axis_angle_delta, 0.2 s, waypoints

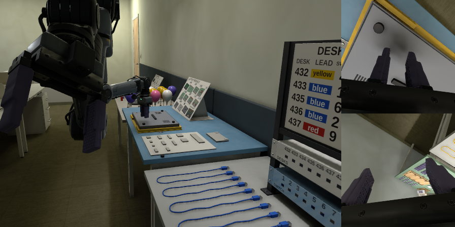R -13 -706 389, -10 -67 -74, 75 43 -49, 94. L 297 486 84, 0 1 -100, -42 91 1, 30. Base. Camera 43 -1026 490, 26 93 -25, 96 -27 1

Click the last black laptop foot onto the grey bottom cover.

right position: 0.0 0.0 0.0; rotation: 0.98 -0.10 0.16 0.1
left position: 0.1 -11.9 0.0; rotation: -0.02 -0.01 1.00 17.1
base: 0.0 0.0 0.0
